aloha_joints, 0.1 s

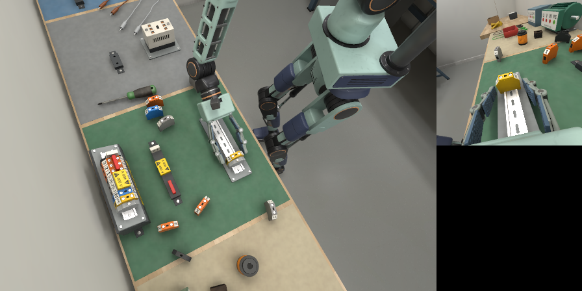R joints -3 66 9 100 65 57 18, 395 309 36, -32 81 -50, 93 37 0, 70. Torso joints 413. Base. Camera 533 599 803, -12 -38 -92, -99 9 9
[-0.056, 1.149, 0.151, 1.751, 1.126, 1.002, 0.321, 0.51, 0.413, 0.000, 0.000, 0.000]

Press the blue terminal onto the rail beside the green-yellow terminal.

[-0.053, 1.151, 0.150, 1.751, 1.125, 1.004, 0.318, 0.51, 0.413, 0.000, 0.000, 0.000]
